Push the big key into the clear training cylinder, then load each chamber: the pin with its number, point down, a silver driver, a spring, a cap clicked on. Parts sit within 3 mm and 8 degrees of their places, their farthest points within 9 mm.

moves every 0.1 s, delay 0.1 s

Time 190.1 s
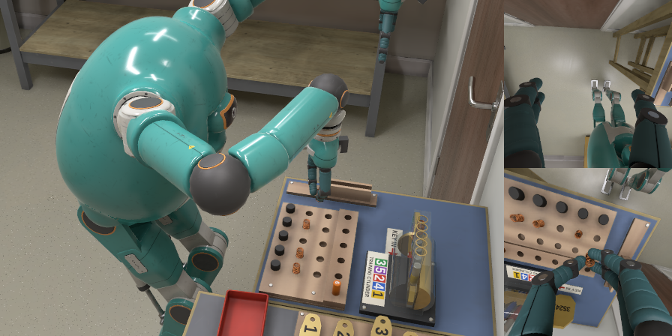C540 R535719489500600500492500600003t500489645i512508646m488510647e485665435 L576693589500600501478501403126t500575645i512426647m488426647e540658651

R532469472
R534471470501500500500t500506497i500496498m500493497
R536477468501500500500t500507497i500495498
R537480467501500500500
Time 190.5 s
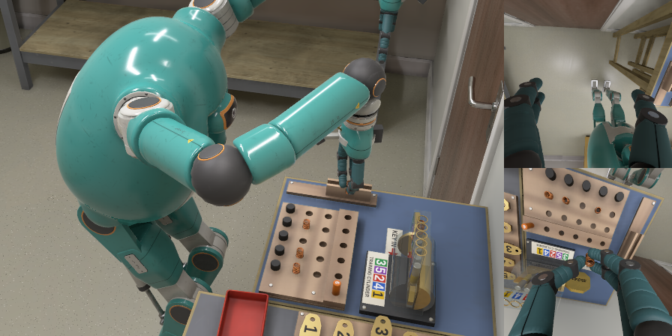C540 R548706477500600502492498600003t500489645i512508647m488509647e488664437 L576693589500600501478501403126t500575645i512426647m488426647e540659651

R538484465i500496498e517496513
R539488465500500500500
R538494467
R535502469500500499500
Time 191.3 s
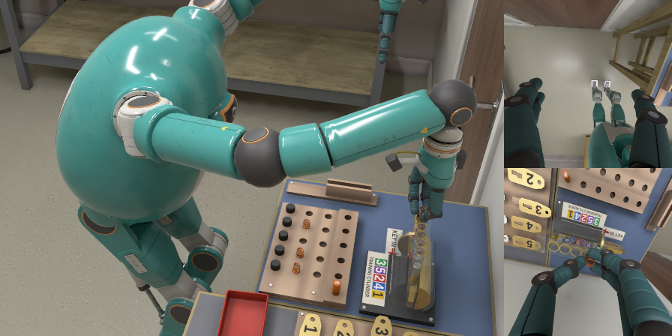C540 R573703454499600505491495600002t500489645i512508646m488509647e503666448 L576693589500600501478501403126t500575645i512426647m488426647e540658651

R501502500
hold
hold
hold
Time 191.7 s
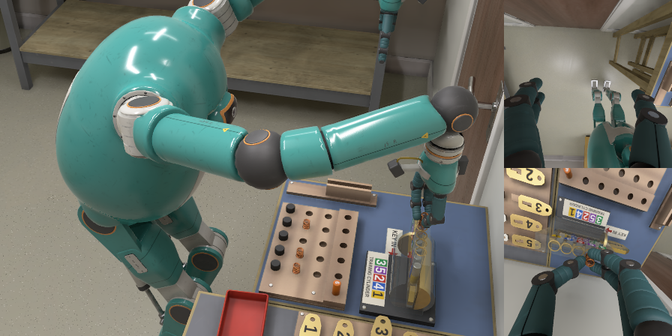C540 R574704453500600504492496600002t500489645i512508646m488509647e503666448 L576693589500600501478501403126t500575645i512426647m488426647e540658651

R500501500
R500503501
R500504501
R500505501
R500505500
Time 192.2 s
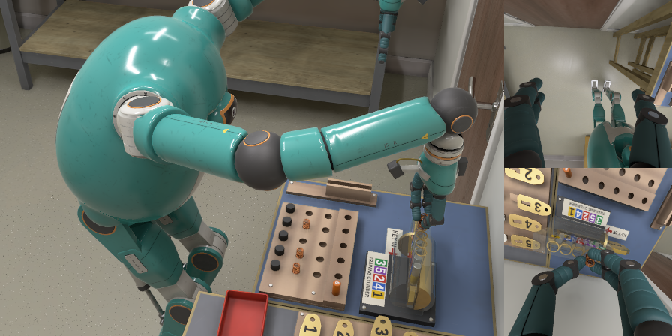C540 R574705454500600504492496600002t500489645i512508646m488509647e502667447 L576693589500600501478501403126t500575645i512426647m488426647e540658651

R500505500
R499504500
hold
hold
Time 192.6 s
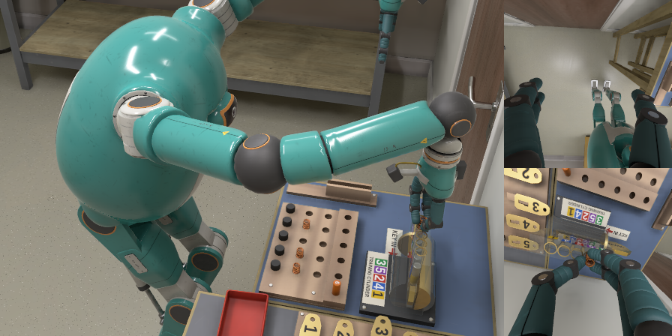C540 R574707454500600504492496600002t500489645i512508646m488509647e502668446 L576693589500600501478501403126t500575645i512426647m488426647e540658651

hold
Rt500503499i500498499m500496499
Rt500500501i500499500m500499500
Rt500498500i500502500m500502500
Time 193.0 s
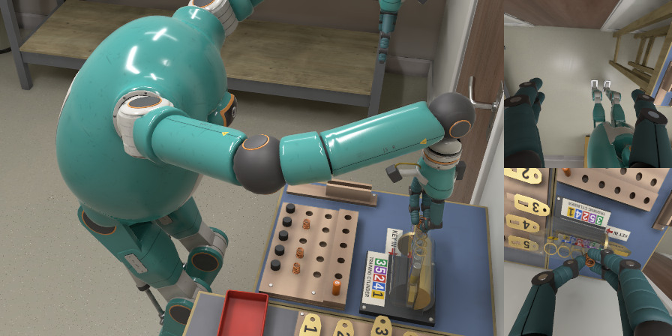C540 R574707454500600504492496600003t500489645i512508646m488509647e502668446 L576693589500600501478501403126t500575645i512426647m488426647e540658651

Rt500497500i500503500m500503500
Rt500496499i500505500m500504500
Rt500496500i500507500m500505500
hold
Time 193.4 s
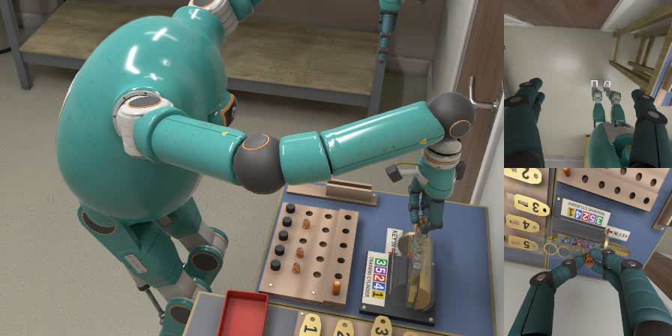C540 R574707454500600504492496600010t500485645i512511646m488513647e502668446 L576693589500600501478501403126t500575645i512426647m488426647e540658651

Rt500499500
R499498501i500501500
R496493503
R487489509e489492494
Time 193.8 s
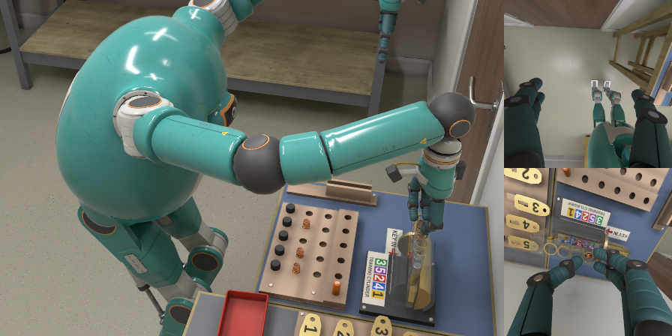C540 R573706454500600504492496600015t500484645i512516646m488516647e502667446 L576693589500600501478501403126t500575645i512426647m488426647e540658651

R474490516e480490486
R464495522499500500500
R458500526499500500500
R456506529499500500500
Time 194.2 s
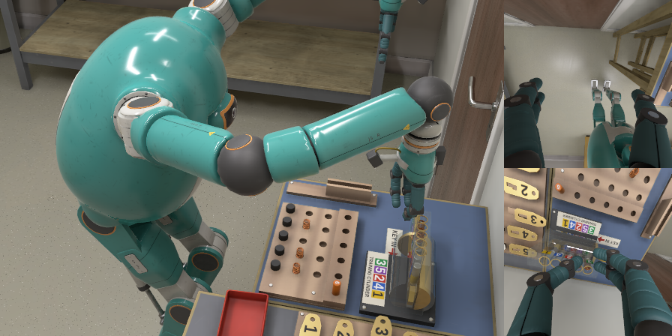C540 R562703462500600503491497600015t500484645i512515646m488516647e491664439 L576693589500600501478501403126t500575645i512426647m488426647e540659651

R455512529499500500500
R457517528
R458521527499500501500e480501489
R461526525e483501491
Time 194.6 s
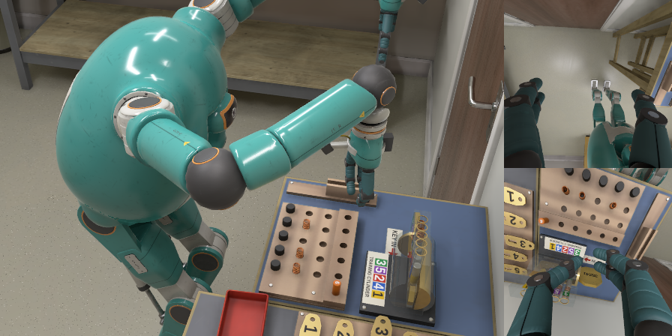C540 R543709474501600500491500600015t500484645i512515646m488516647e481665433 L576693589500600501478501403126t500575645i512426647m488426647e540659651

R464532524e487503493
R470538520500500500500
R478540514499500500500
R486536509
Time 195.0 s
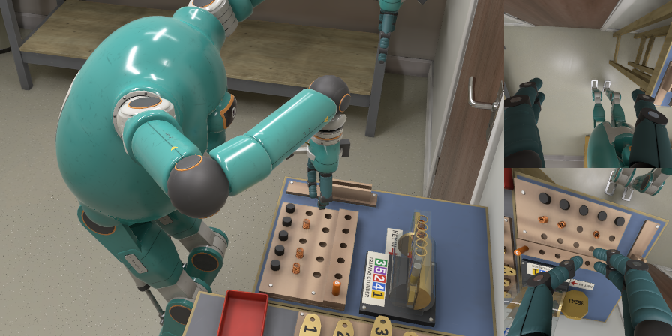C540 R529723483501600498491502600015t500484645i512515646m488516647e477668430 L576693589500600501478501403126t500575645i512426647m488426647e540659651

R493530505
R498520502
R500510501
R500503500
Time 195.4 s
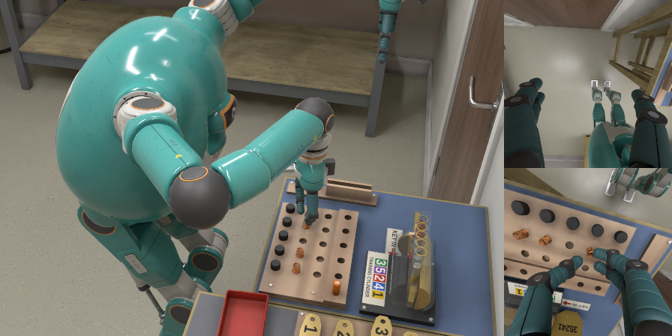C540 R526734485500600498492502600015t500484645i512515646m488516647e478671430 L576693589500600501478501403126t500575645i512426647m488426647e540659651

hold
hold
hold
R500505500
R500510500m500499499
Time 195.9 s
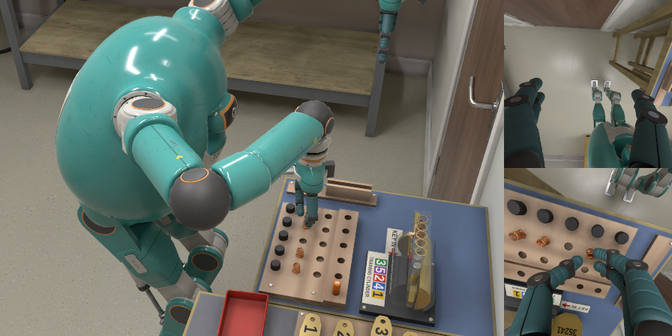C540 R526735485500600498492502600015t500484645i512515646m488516647e478671430 L576693589500600501478501403126t500575645i512426647m488426647e540659651

R500512500t500504499i500498500m500496499
R500511500t500503500i500497500m500496500
R500507500t500505500i500496500m500495500
R500503500t500504500i500495500m500495500
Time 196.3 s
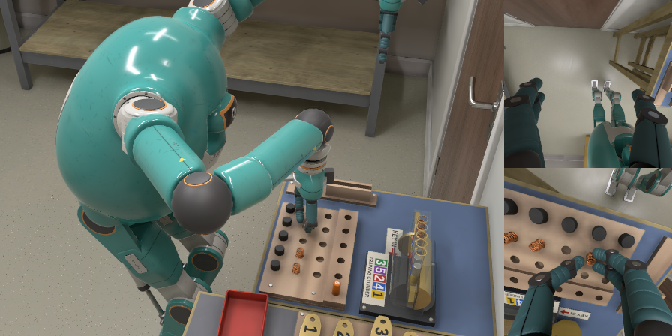C540 R526740485500600498492502600009t500487645i512513646m488512647e479673429 L576693589500600501478501403126t500575645i512426647m488426647e540659651

R500501500t500504500i500495500m500495500
Rt500499500i500495500m500499500
Rt500502499i500499499m500498499
R500499499t500506497i500497498m500496498
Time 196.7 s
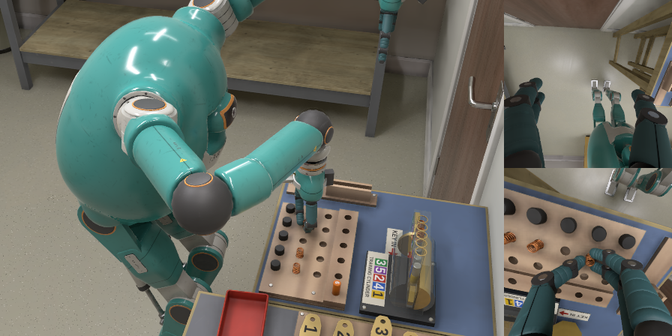C540 R526740485500600498491502600006t500488646i512510647m488510647e479673429 L576693589500600501478501403126t500575645i512426647m488426647e540659651

R500494499t500508497m500495498
R501487499i500496498
R502479498m500495498
R505471496
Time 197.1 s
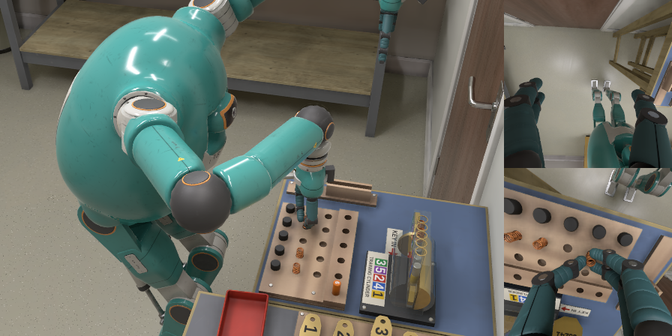C540 R527735485500600498492502600003t500490645i512510646m488510647e478671429 L576693589500600501478501403126t500575645i512426647m488426647e540659651

R512463491501500500500e497485504
R519458486
R525458481501500501500
R529463478501500501500
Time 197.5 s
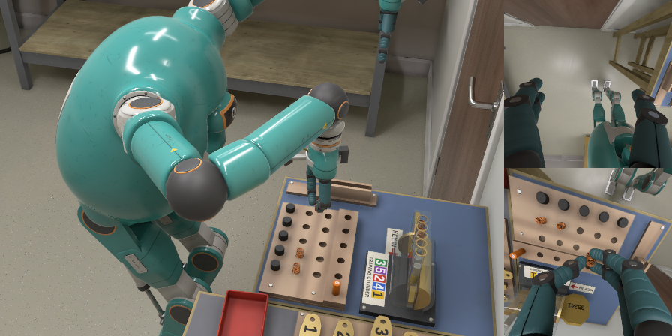C540 R534718479500600500491500600003t500490645i512510646m488509646e478666431 L576693589500600501478501403126t500575645i512426647m488426647e540658651

R533468475501500500500
R535472473
R537476471501500500500
R538479470
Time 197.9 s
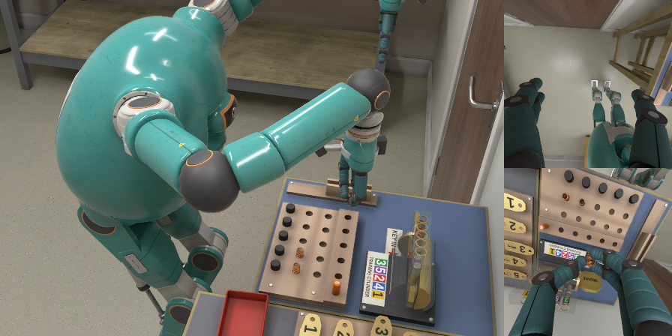C540 R550704466499600503491497600003t500490645i512510646m488509646e484665434 L576693589500600501478501403126t500575645i512426647m488426647e540658651

R540484469e523495516
R541488469501500499500
R539494470
R535500473500501500500
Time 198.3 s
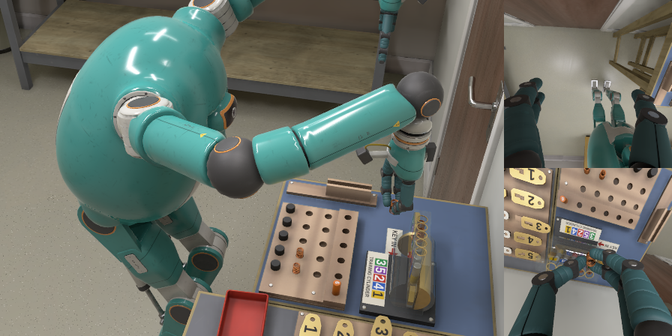C540 R565700454499600505491495599003t500490645i512510646m488509646e495664442 L576693589500600501478501403126t500575645i512426647m488426647e540659651

R526507480
R516513488
R507511494499500499500
R503505498
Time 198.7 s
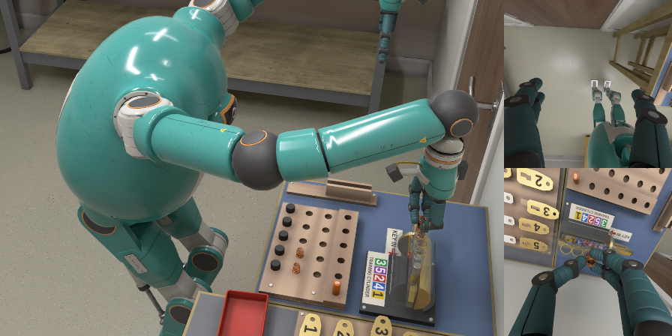C540 R572703448499600504492496600003t500490645i512510646m488509646e502666447 L576693589500600501478501403126t500575645i512426647m488426647e540659651

R501501500
hold
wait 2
R500501500
R500503500
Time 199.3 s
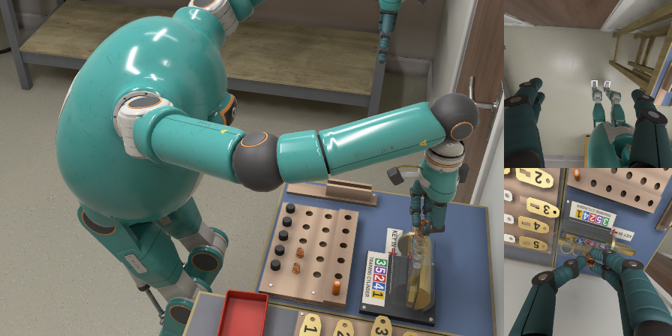C540 R573704448500600504492496600003t500490645i512510646m488509646e502667446 L576693589500600501478501403126t500575645i512426647m488426647e540659651

R500505500
R500506500
R500505501
R500505500
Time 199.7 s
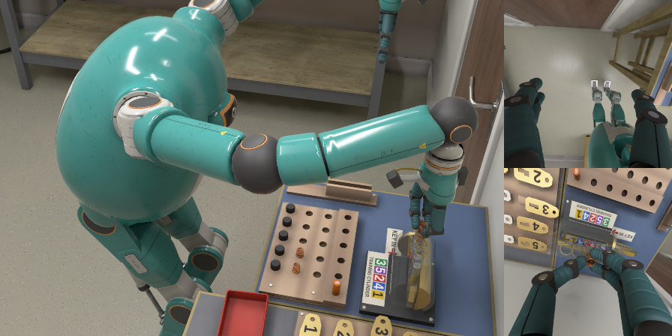C540 R573706448500600504492496600003t500490645i512510646m488509646e501668446 L576693589500600501478501403126t500575645i512426647m488426647e540659651

R500504500
hold
hold
hold
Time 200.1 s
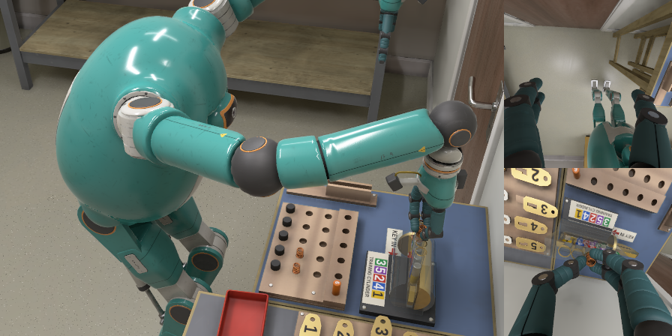C540 R573707448500600504492496600003t500490645i512510646m488509646e501668445 L576693589500600501478501403126t500575645i512426647m488426647e540659651

Rt500504498m500496498
Rt500500499i500500499m500500499
Rt500495500i500504500m500505500
Rt500494501i500505501m500506501
Rt500494501i500505501m500506501
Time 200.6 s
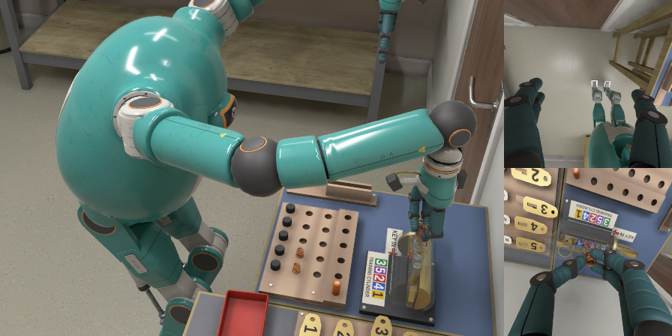C540 R573707448500600504492496600009t500486645i512513646m488513646e501668445 L576693589500600501478501403126t500575645i512426647m488426647e540659651

hold
R498498501m500501500
R495493501
R486489504
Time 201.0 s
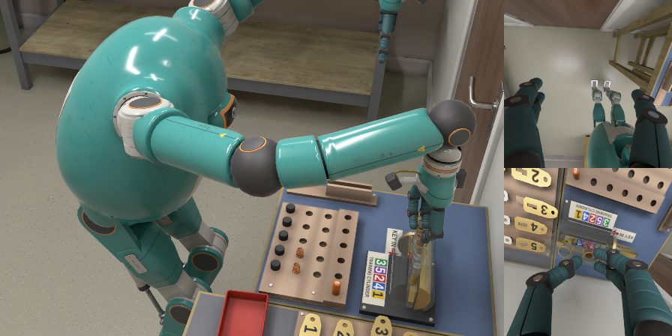C540 R572706449500600504492496600016t500483645i512516647m488516647e500668445 L576693589500600501478501403126t500575645i512426647m488426647e540659651

R473490509t500501500e476493483
R461495512499500500500e466493477
R454500514499500500500e460496475
R451507515499500500500
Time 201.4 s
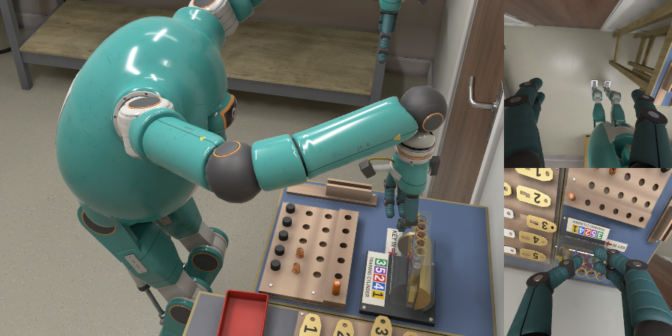C540 R557703454500600502492498600015t500484645i512516647m488516647e487665436 L576693589500600501478501403126t500575645i512426647m488426647e540659651

R451512515499500500500
R453517515
R455522514499500501500
R459527514i500499500
